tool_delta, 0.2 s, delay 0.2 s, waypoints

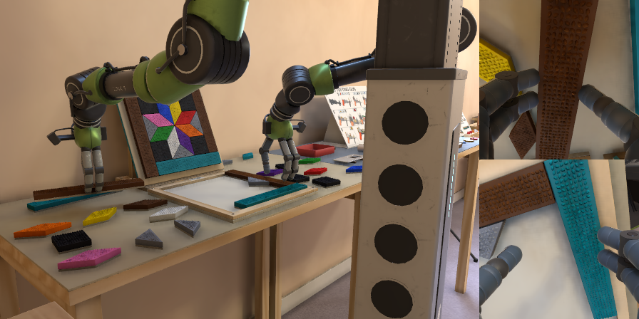R 98 243 1060, -1 100 -2, 55 -1 -83, 69, tips 0 -43 145, 12 42 147, -12 43 147. L -349 244 937, 0 100 0, -49 0 87, 34, tips 0 26 145, 12 -25 147, -12 -25 146. Base. Camera 303, 0 20 98, 100 0 0

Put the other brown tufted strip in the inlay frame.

R580397498501500580501t500500500i500500500m500500500 L391450500500499569485t500490498i500508498m500508498 B500500500
